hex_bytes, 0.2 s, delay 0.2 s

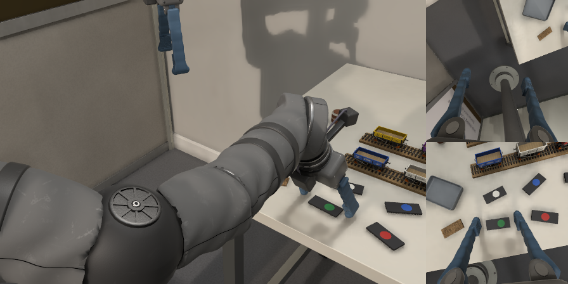R 197 524 607, 35 87 36, 72 0 -70, 82. L -100 322 840, 0 100 0, 31 0 -95, 124. Camera 551, -2 54 84, 100 4 0

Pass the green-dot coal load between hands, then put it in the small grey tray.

7FF7FB805800800800869800800800800800800000
